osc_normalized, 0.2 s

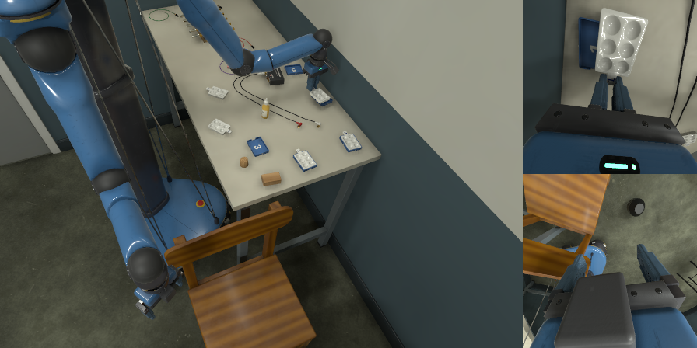R 494 -404 59, 0 0 -100, 0 -100 0, 94. L 380 611 52, 0 0 -100, -38 -93 0, 14. Base. Camera 825 -522 1000, -30 52 -80, 83 56 6

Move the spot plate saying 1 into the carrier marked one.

[0.000, 0.000, 0.000, 0.000, 0.000, 0.000, -1.00, 0.001, 0.135, -0.063, -0.004, -0.008, 0.014, 1.00, 0.000, 0.000, 0.000]
